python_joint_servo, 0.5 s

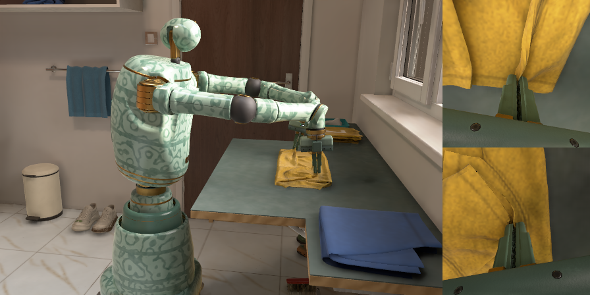R joints 98 12 -93 51 114 -96 -21, 671 -114 837, 10 0 -100, 100 1 10, 2. L joints 98 28 -94 62 132 -113 -20, 599 230 830, -21 0 -98, -98 1 21, 2. Torso joints 224. Base. Camera 555 -1559 1289, -16 95 -26, 99 16 1
right.servo_j([1.719, 0.202, -1.621, 0.898, 1.988, -1.672, -0.365])
right.gripper.move(0.002)
left.servo_j([1.708, 0.494, -1.636, 1.079, 2.312, -1.972, -0.349])
left.gripper.move(0.002)
torso.move(0.224)
base.move(0.000, 0.000, 0.000)

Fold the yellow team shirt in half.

right.servo_j([1.719, 0.197, -1.619, 0.888, 1.990, -1.675, -0.370])
right.gripper.move(0.014)
left.servo_j([1.709, 0.488, -1.635, 1.064, 2.315, -1.977, -0.355])
left.gripper.move(0.015)
